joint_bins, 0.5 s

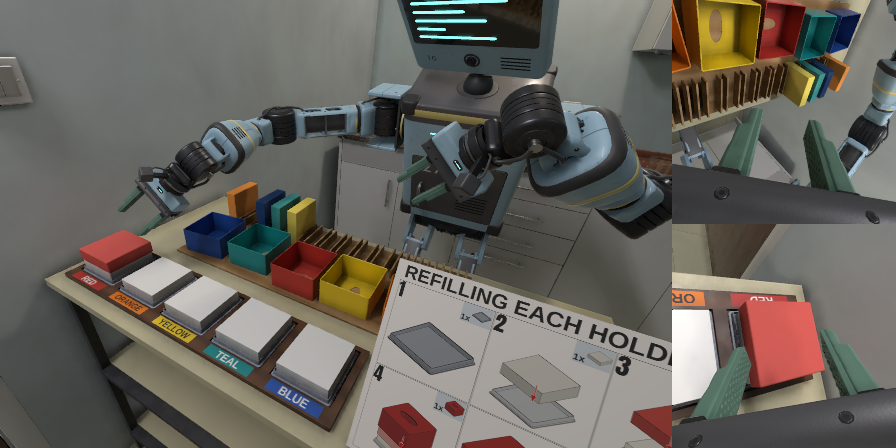R joints 108 56 -88 59 -136 55 8, 691 -632 954, 54 -54 -65, 0 -77 64, 63. L joints 110 17 -58 75 112 -86 56, 529 -29 1126, -22 -70 -68, 0 -70 72, 38. Torso joints 416. Base. Camera 1068 85 1339, -79 -38 -49, -46 88 5

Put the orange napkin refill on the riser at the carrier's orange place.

135 203 140 225 177 166 131 100 126 128 127 128 128 129 127 88 130 128 128 128
